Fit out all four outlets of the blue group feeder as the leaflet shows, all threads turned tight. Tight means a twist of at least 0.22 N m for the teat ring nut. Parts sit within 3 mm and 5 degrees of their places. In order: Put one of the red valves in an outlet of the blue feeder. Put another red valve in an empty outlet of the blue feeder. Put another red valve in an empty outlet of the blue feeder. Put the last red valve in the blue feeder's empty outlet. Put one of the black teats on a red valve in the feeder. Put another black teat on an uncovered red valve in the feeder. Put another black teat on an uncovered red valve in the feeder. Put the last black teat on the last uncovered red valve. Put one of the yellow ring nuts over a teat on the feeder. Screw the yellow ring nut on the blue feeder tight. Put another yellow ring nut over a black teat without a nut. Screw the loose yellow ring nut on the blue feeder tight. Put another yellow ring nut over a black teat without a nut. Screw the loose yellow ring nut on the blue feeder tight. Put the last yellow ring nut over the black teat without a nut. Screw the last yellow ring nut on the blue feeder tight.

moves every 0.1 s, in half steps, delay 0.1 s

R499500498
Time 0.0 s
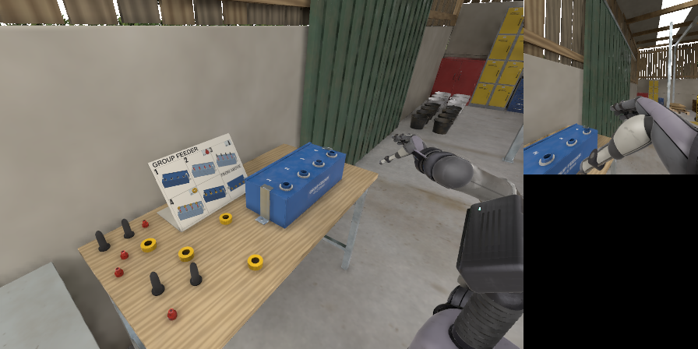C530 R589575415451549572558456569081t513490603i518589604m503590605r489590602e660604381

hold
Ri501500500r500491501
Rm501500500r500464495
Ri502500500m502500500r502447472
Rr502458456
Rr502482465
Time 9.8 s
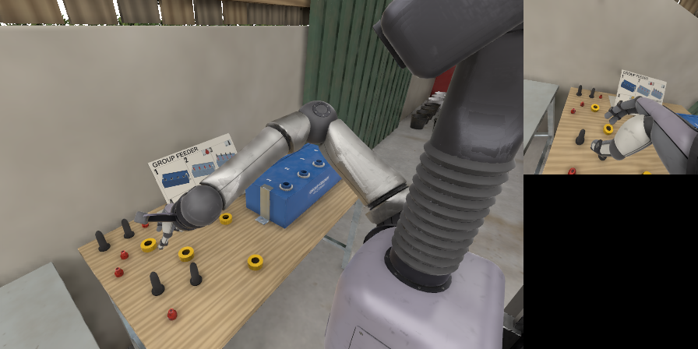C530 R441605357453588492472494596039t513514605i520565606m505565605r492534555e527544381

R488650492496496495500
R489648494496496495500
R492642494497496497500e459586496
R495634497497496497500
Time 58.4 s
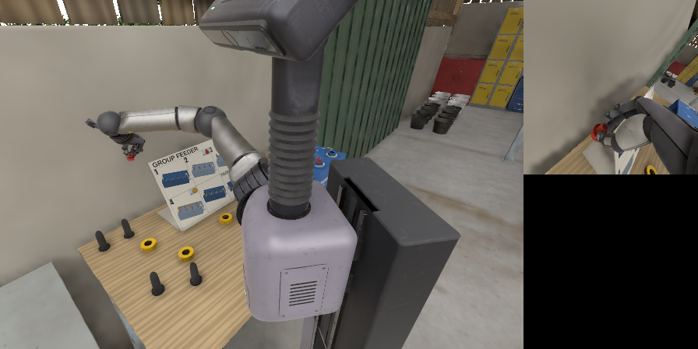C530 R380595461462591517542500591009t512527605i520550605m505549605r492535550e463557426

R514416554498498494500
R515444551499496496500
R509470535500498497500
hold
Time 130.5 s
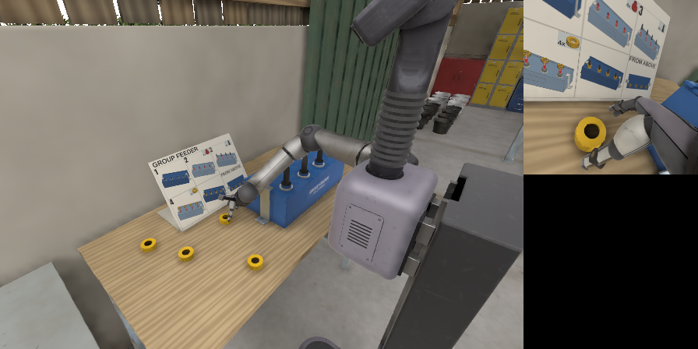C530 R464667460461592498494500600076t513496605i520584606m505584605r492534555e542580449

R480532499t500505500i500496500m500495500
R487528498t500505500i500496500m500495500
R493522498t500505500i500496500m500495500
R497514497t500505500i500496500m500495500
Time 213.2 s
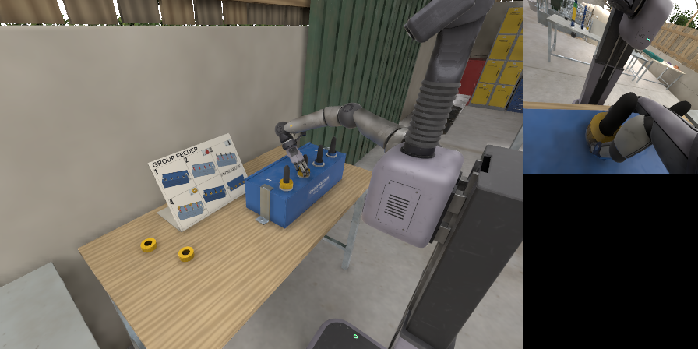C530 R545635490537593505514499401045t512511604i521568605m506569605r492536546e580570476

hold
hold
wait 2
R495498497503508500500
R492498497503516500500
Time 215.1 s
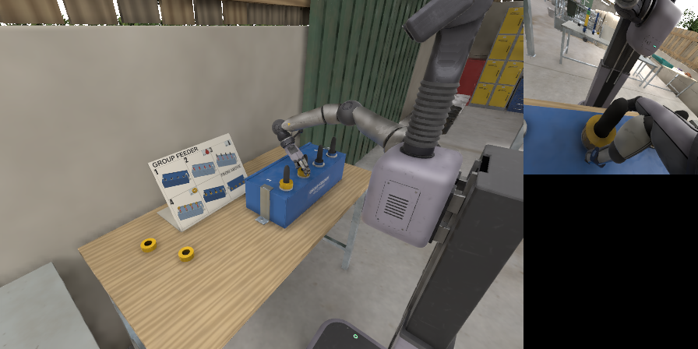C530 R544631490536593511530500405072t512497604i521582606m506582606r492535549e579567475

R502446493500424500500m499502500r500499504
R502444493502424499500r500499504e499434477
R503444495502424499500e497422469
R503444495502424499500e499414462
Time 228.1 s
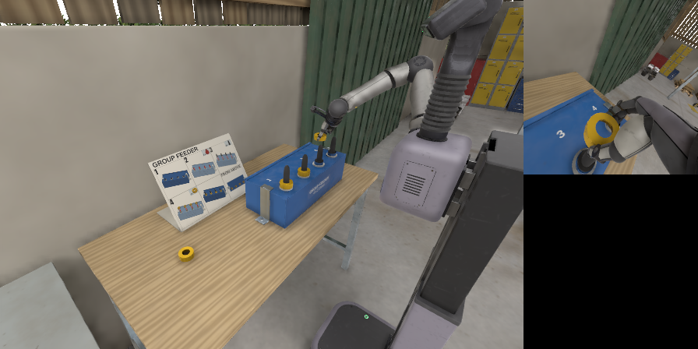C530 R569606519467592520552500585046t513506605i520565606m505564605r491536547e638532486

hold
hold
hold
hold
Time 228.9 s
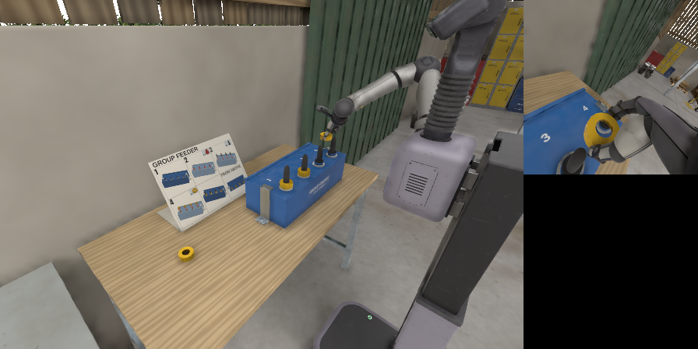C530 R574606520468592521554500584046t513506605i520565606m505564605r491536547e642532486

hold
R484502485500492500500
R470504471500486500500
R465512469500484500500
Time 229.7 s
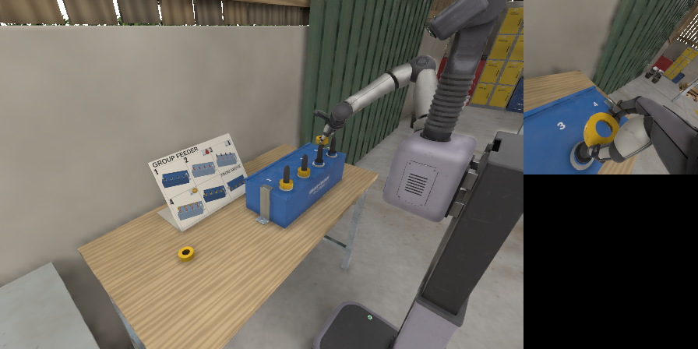C530 R568609515466592517546500589046t513506605i520565606m505564605r491536547e638532486

hold
hold
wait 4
R497498500
hold
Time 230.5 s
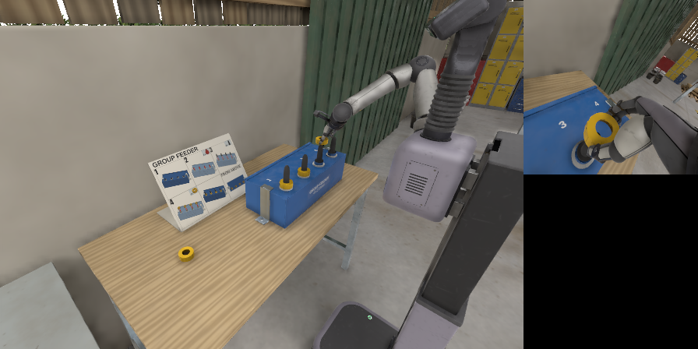C530 R568609515466592517545500589046t513506605i520565606m505564605r491536547e638532486

hold
hold
hold
Re506512510
Re517532525
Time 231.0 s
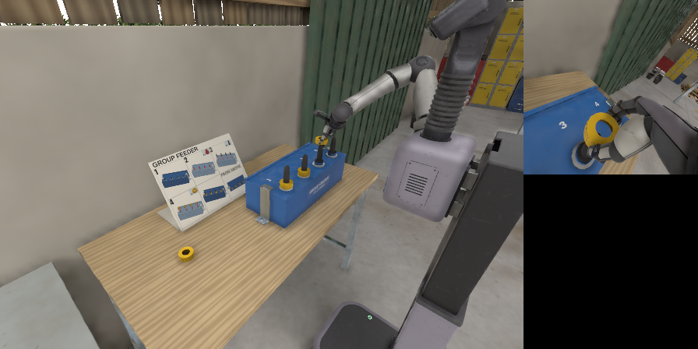C530 R568609515466592517545500589046t513506605i520565606m505564605r491536547e638532486

Re524552537
Re525560539
Rt500518498i499490498e523560536
hold
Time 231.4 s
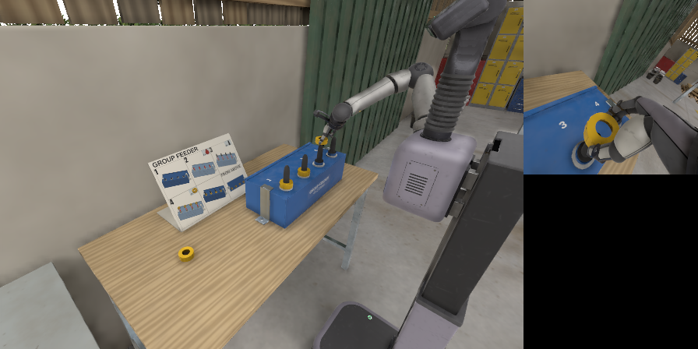C530 R568609515466592517545500589046t513506605i520565606m505564605r491536547e641539491

hold
hold
hold
R500510497
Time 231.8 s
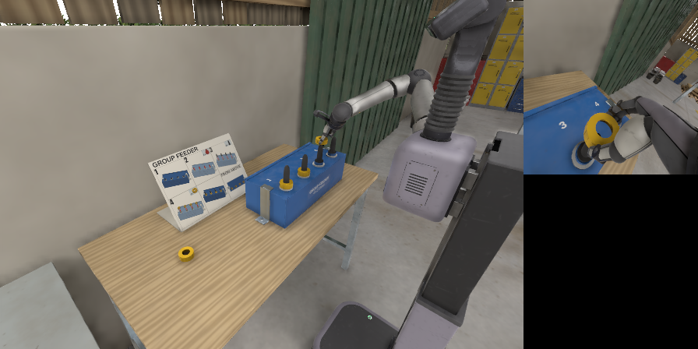C530 R568609515466592517545500589046t512506604i520564605m505564605r491536547e643544494

R500520497
R499534498
R499544498
R499548498503500500500
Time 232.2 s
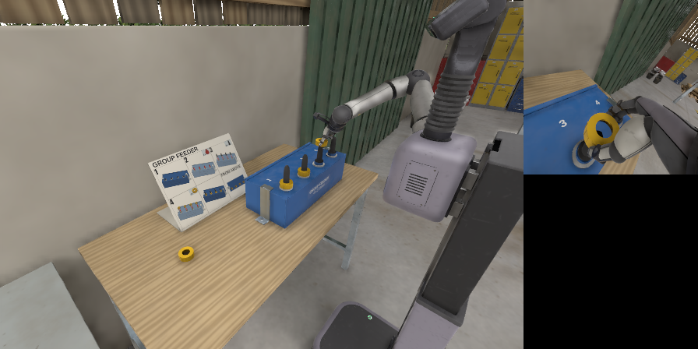C530 R568612515466592517545500589046t512506604i520564605m505564605r491536547e642545495

R500548497e482520513
R500546497e484520512
R500544497e485520510
R499540498
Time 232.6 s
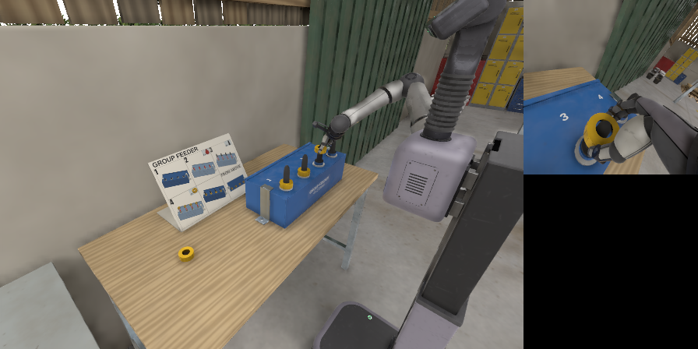C530 R568621515466592518545499589046t512506604i520564605m505564605r491536547e639548497

R499536498
R500532497t502519498
R500528497
R500524497
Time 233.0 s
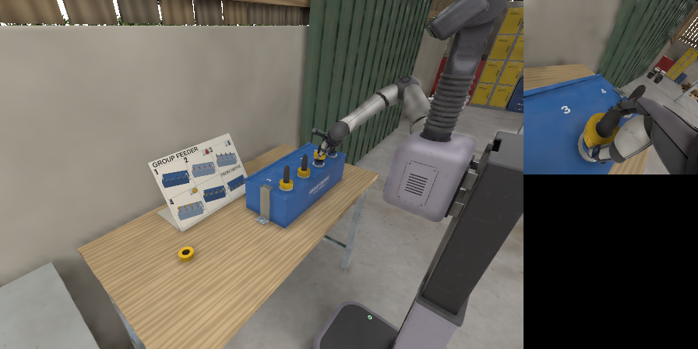C530 R568627515466592518545499589046t512506604i520564605m505564605r491536547e636551498

R499520498
R499516498
R499514498
hold
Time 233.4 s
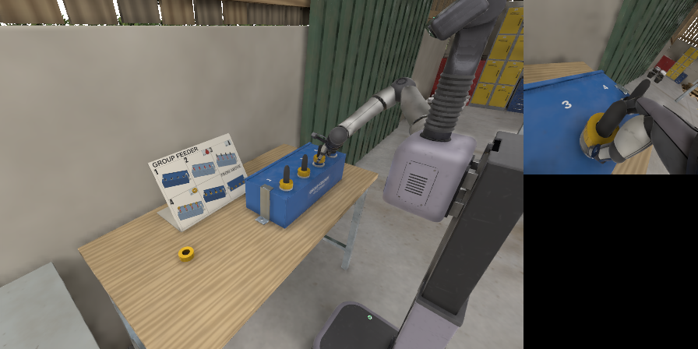C530 R568632515466592518545499589046t513506604i520565605m505564605r491536547e634552499

hold
hold
R500500497499522498500t501522498i498489498
R499500496499546498500
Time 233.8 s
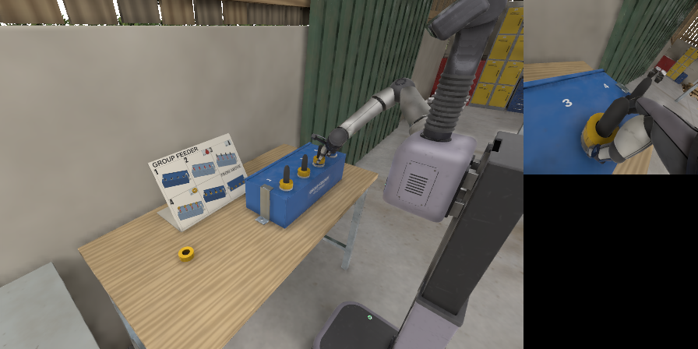C530 R568633515466592518545499589046t513506604i521564605m505564605r491536547e633553499

R498502494500572500500
R496502493500588500500
R495502491500604500500
R493502492500618500500
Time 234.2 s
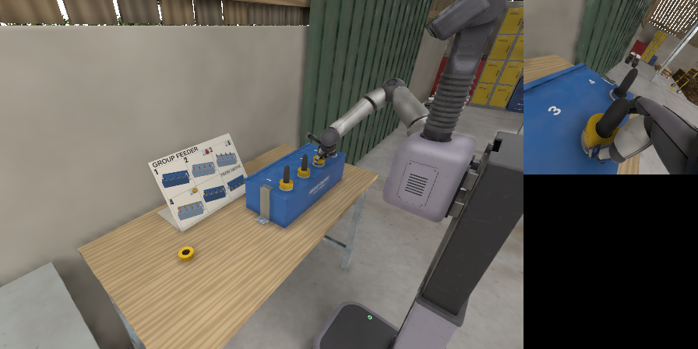C530 R568633515472592527569500572046t513505605i520564605m505563605r491536547e622553498

R492502494499624498500
R490502495499628498500e422536483
R492502497499628498500e428528478
R490502498502628499500e439534481
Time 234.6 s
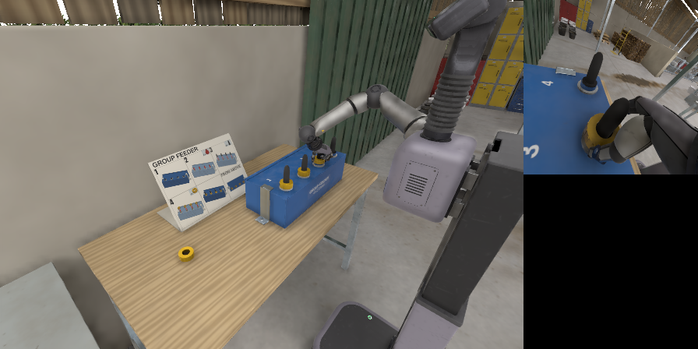C530 R568633514501593538600500500046t512505604i520564605m505563605r491536547e608558496

R490502501502628499500e458548491
R490502503500626500500e476554500
R492502507500626500500
R494502508500628500500
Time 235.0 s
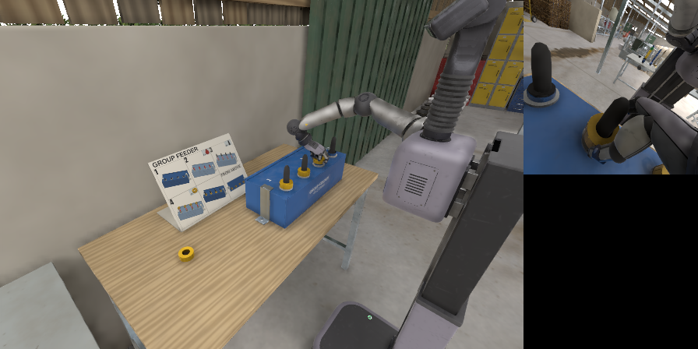C530 R567633513528592527571499429046t512506605i520564605m505564605r491536547e599566494

R497502508500628500500
R498502510500628500500
R501502510500628500500e585516538
R502502511500628500500e615514541
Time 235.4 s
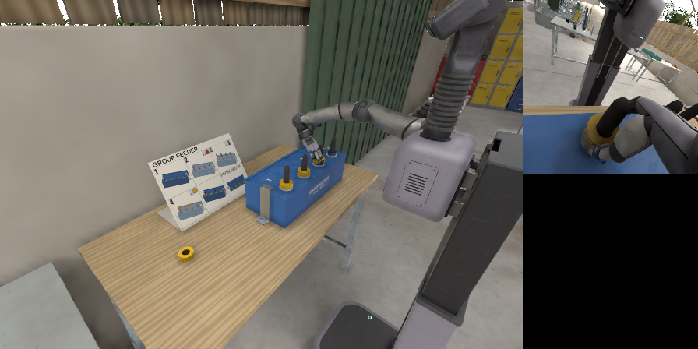C530 R566633514538592500501499400046t512506605i520565605m505564605r491536547e603572497

R505502512498628501500e639514539
R506502510498628501500e653506527
R508502509498628501500e654492513
R509502508500624500500e651488497
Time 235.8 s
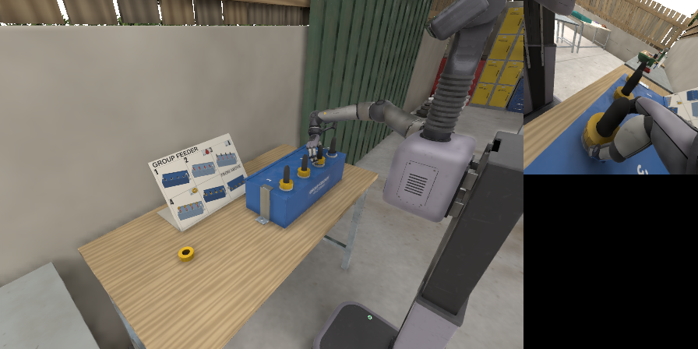C530 R565633515527592473430500428046t513507605i520565605m505565605r491536547e625574503

R510502505498614501500
R510502502498600501500t502520497i499487498m500490498
R508502501498582501500
R507500499498566501500
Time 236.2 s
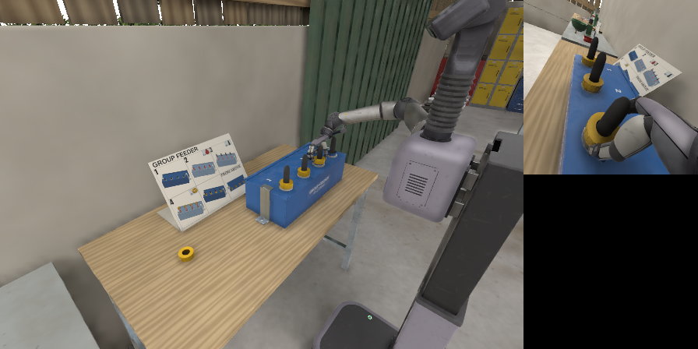C530 R566633516503592462400500491045t513507605i520566605m505565605r491536547e648572502

R503500497500540503500
R503500497501520502500
hold
R500500497
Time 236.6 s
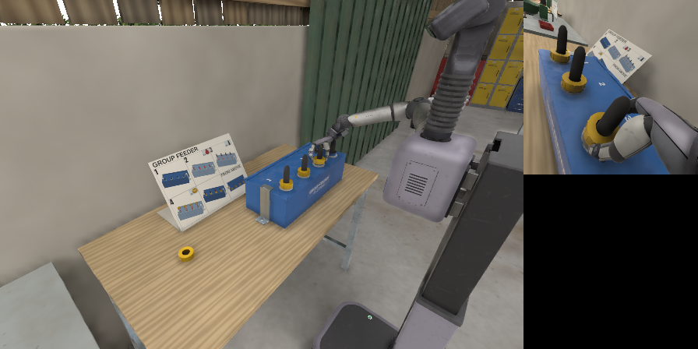C530 R566633516491592462402499520045t513507604i521566605m506565605r491536547e657571499

hold
Rt501515499i498490499m500492499
R500500497500502500500t500505500i499497500m500497500
R502502499500506500500t500499500i500501500m500501500
R502502499500508500500t500498500i500502500m500502500
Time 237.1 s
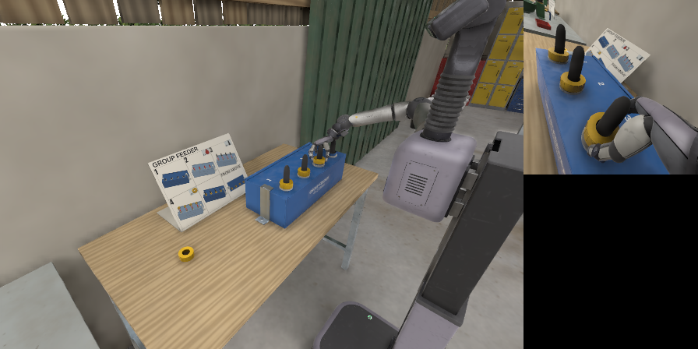C530 R566633516491592462402499522047t513506605i520566606m506566606r491536547e657571499

Rt500497500i500503500m500503500
R499500498502484499500t500496500i500504500m500504500
R497498497502456499500i500507500m500507500r500499504
R493498495502426499500t499500500i500505500
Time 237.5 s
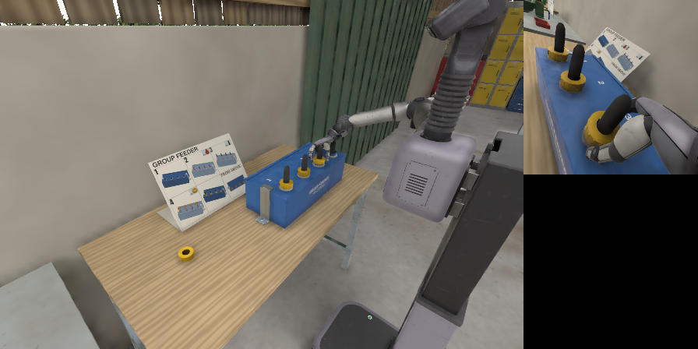C530 R567634516492592462402499519055t513503605i521571606m506570606r491536547e657571499

R492496494500406500500r500499505
R492496494500388500500i499500500r501499504
R493496492501376502500t500501500r501499504
R494498490501368502500
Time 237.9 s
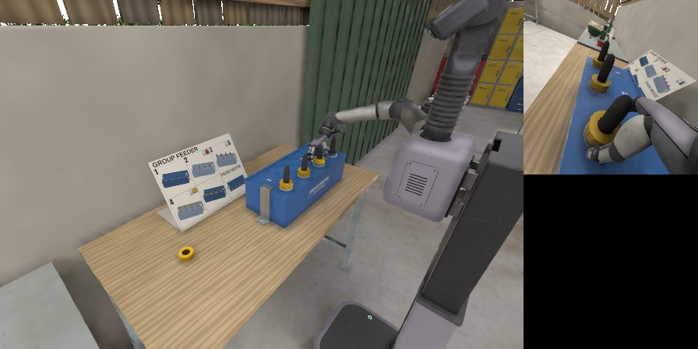C530 R566634516515593465408500461059t512503604i520575606m506575606r492534553e642572503

R495498488500366500500
R497498487500366500500
R500496487502366499500
R502496490502366499500
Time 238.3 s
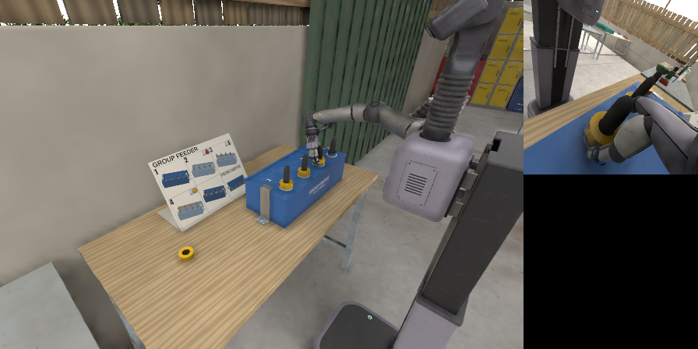C530 R566634515534593487466499406059t513503604i520574606m506575606r492534555e616575502

R503496492502366499500
R503496492502366499500e455464475
R503496492502366499500e470440478
R508496493502368499500e490426482
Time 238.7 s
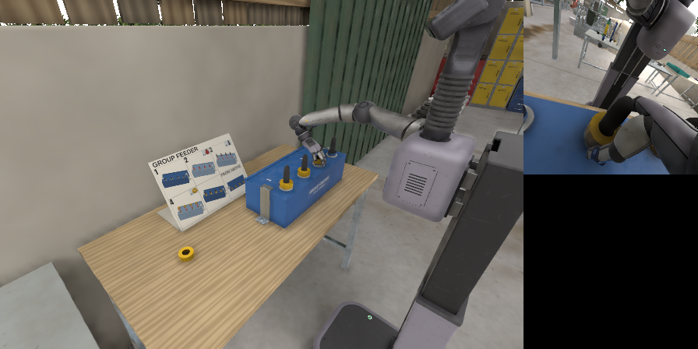C530 R566634514533593517547500412059t513503604i520574606m506575606r492534555e602573496

R509498495500368500500
R512498495500368500500
R510498497500368500500
R509498498500368500500
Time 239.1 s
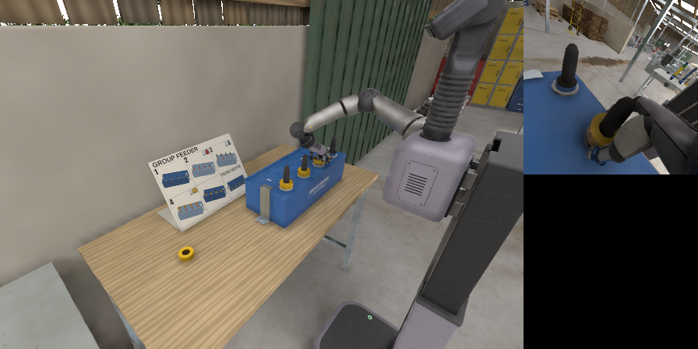C530 R567634515509593536597501474059t513503604i520574606m506575606r492534555e602561494

R507498499499368498500
R507498499499368498500
R506498500500368500500
R504498502500366500500
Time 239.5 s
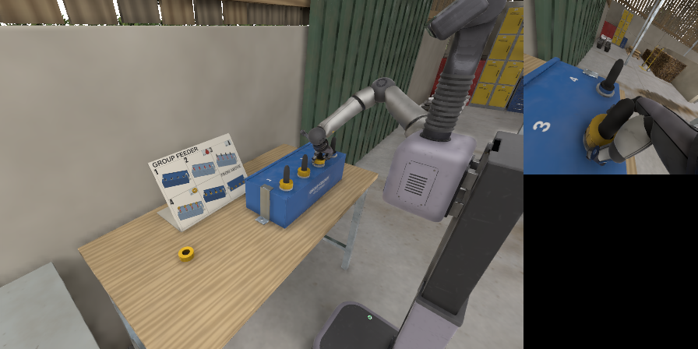C530 R567634515480593531585500553059t513503604i520574606m506575606r492534555e614551495

R504498502500366500500
R501498502500368500500
R500498503501372502500
R497498503501378502500t500501500
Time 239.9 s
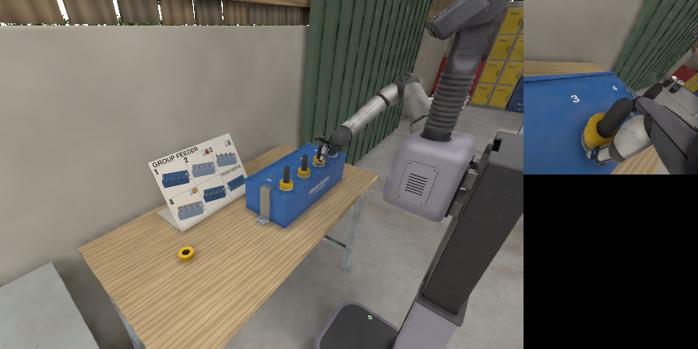C530 R567634515463593506519501598059t513503604i520574606m506575606r492534555e636548497

R496500501501386502500
R496500501501396502500
R494498502501408502500
R494496502501424502500
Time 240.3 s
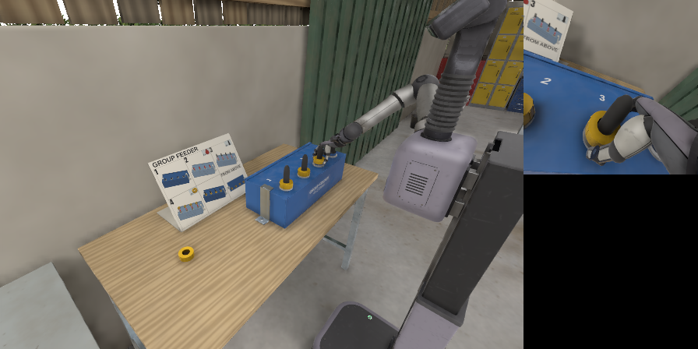C530 R567634515467593481452501588058t513504604i520574606m506575606r492534555e652549494

R496496501500440500500
R497496500500442500500
R494496500500434500500
R493498498500412500500e419494504
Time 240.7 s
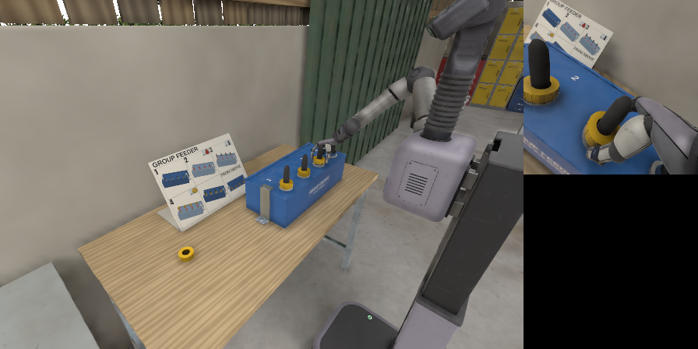C530 R567634516477593471421500562058t513504604i520574606m506575606r492534555e644541492

R492498499500390500500
R492500497500374500500
R492500494499368498500
R493500492499368498500e398570519
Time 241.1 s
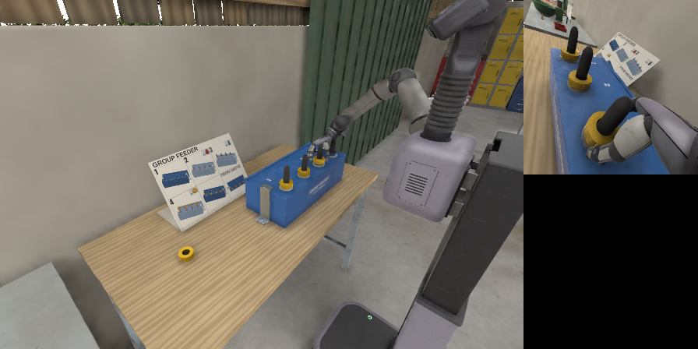C530 R566634516500593463400500499058t513504604i520574606m506575606r492534555e629543494

R495498491499368498500e392574509
R494496490497368500500e391578496
R495496488499368498500
R498496489500368500500
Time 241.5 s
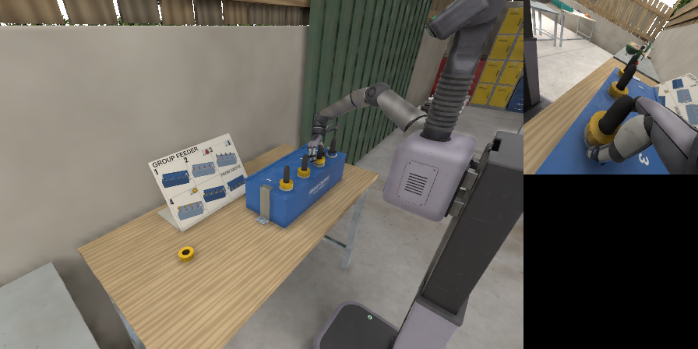C530 R566634515528593475433500426058t513504604i520574606m506575606r492534555e611556496

R499496490500368500500
R501496489500370500500
R501496489499372498500
R502496490499382498500
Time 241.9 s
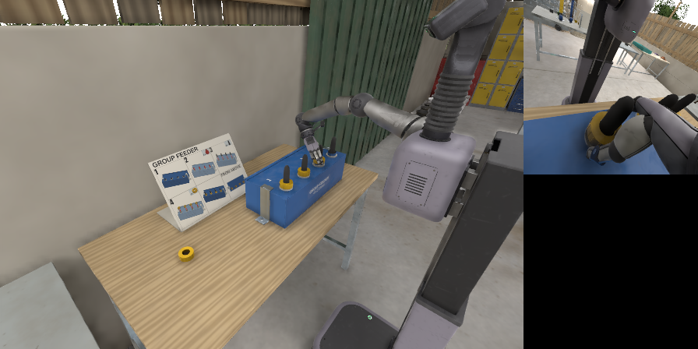C530 R566634515537593503508500400058t513504604i520574606m506575606r492534555e595564491

R503496492500396500500
R505496493500414500500
R503498495500432500500
R502498496500458500500
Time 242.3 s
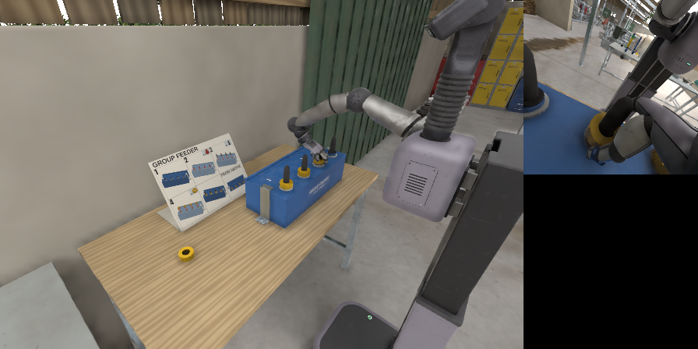C530 R567634514528593524565500424058t513504604i520574606m506575606r492534555e589558484

R500498497500480500500
hold
hold
hold
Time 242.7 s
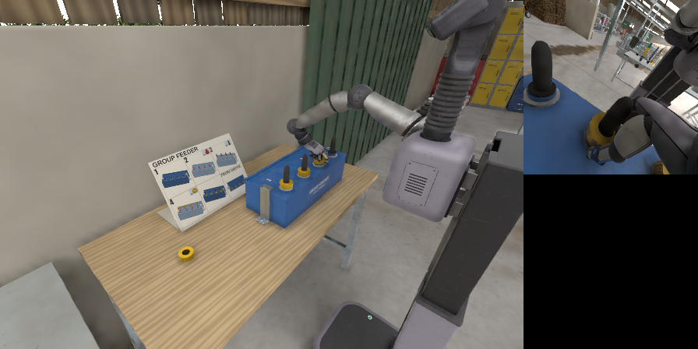C530 R566634514525593527575500433058t513504604i520574606m506575606r492534555e588555482

hold
hold
R502498496
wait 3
R500500497500504500500t500504500i500498500m500496500
R500500497500506500500t500505500i500497500m500495500
R502498499500508500500t500505500m500495500
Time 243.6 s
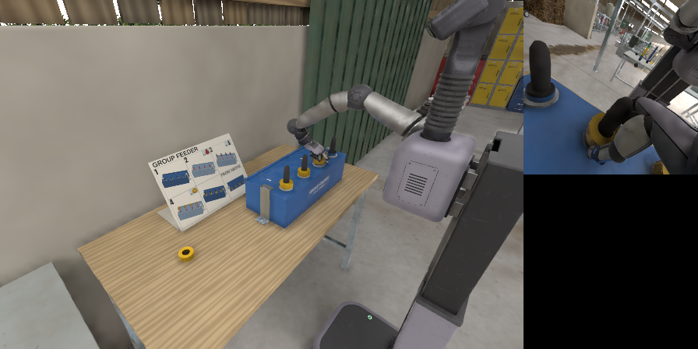C530 R567634514525593527574500433055t513505604i520573606m506573606r492534555e588555483

R502498499502512499500t499500500i500497500m500495500
R502498499502528499500t500499500i500496500m500495500
R499498498500548500500m500495500
R497498503501572502500i500496500m499500500
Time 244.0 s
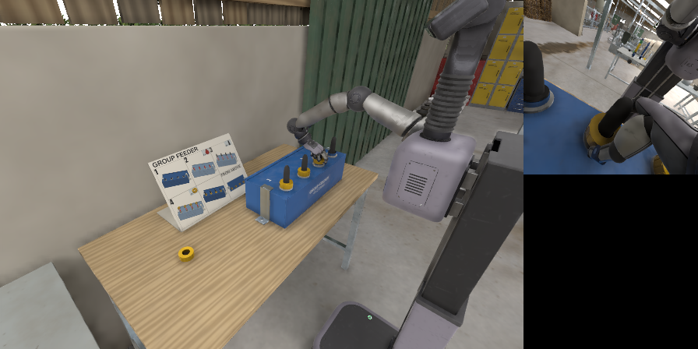C530 R567634514529593524565500424051t512505604i520569606m506567606r492534555e588557483

R495500504500592500500i500495499
R497500505500610500500
R497500505500622500500t500508500i500498500m500494499
R500498506500630500500t501516499i499494500m500491498r500500498
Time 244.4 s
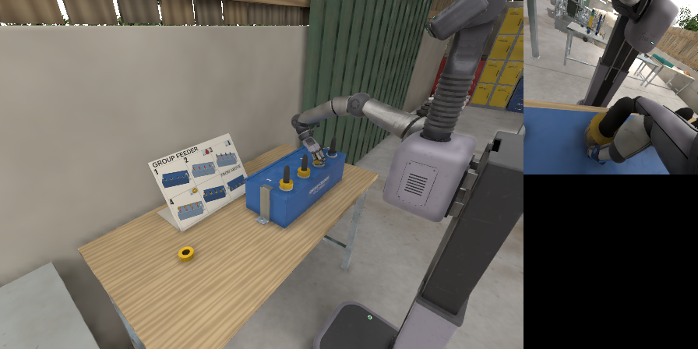C530 R567634514537593505513500401050t513505604i520567605m505568606r492534555e592564489

R501498507500632500500t501521498i499491499m500488497
R501498507500632500500i499490499r500500497e590448528
R502498506500632500500t501520497i499488498m500486497
R505498506500634500500r500500498
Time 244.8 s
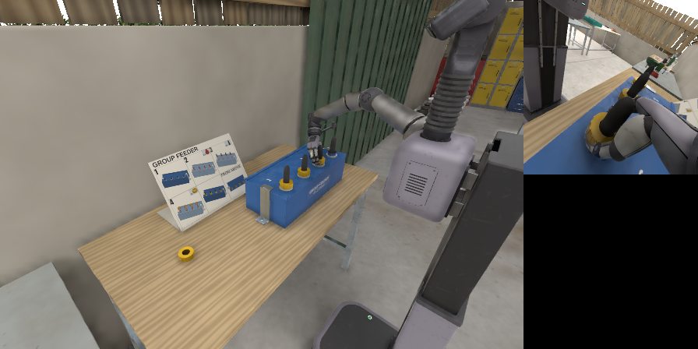C530 R566634515530593476437500422045t513510605i521567606m505568606r492534552e605560496

R507498505501634502500r500500498
R507498505501632502500r500500498e603424485
R508498503501632502500
R510498502500632500500r500500498
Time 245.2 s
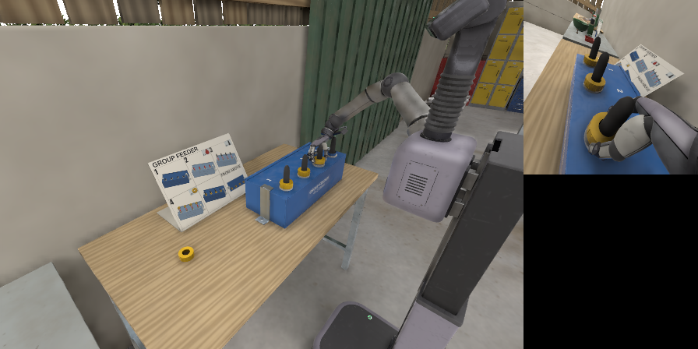C530 R566634515502593462400500492045t514509605i521566605m506567606r492534550e624547496

R510498499500628500500
R511498498500620497500
R510498497500612497500t499521497r500501499
R510500494500606497500
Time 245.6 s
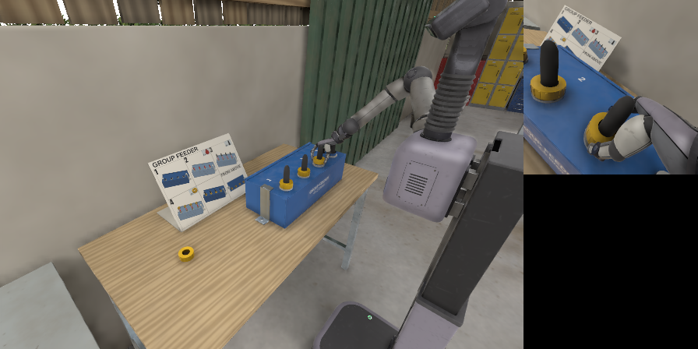C530 R566634515475592471424500565045t514508605i521566605m506566606r492534548e642542493

R509498492500608497500
R509498492500616497500t498521497r499501499
R508498491503624497500
R506498489503628497500
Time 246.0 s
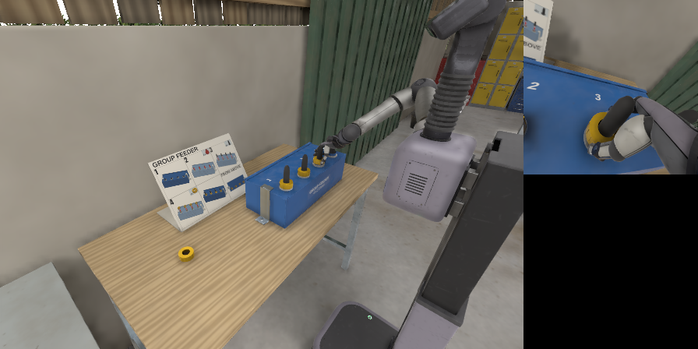C530 R567634515463592492482502598045t514508605i521565605m506566606r491535547e652552496

R504498489502630499500
R502498487502632499500
R500498487502632499500i498492498m499490497r500501500
R500498487500632497500
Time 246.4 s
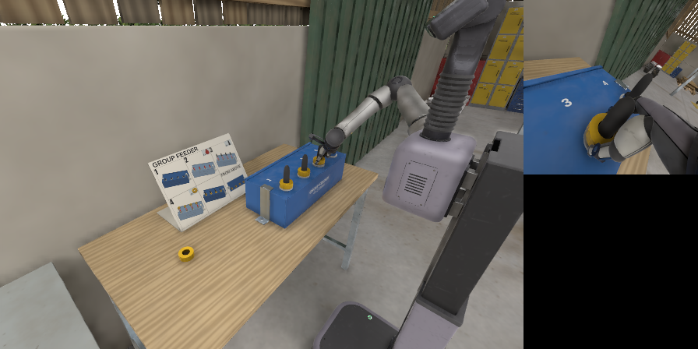C530 R567634515469593521559501581045t513507605i521564605m505565606r491536547e630551498

R497498487500632497500
R495498488500630497500
R494498490500630497500
R493498492499630498500
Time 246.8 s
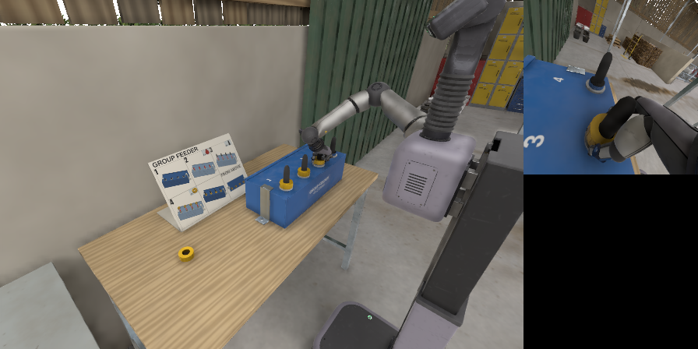C530 R567634515495593537599501512045t512507605i520564605m505565605r491536547e610555496

R492498494500630500500e448546489
R492498497500630500500e461544491
R492498499500632500500e477550498
R493498501500632500500
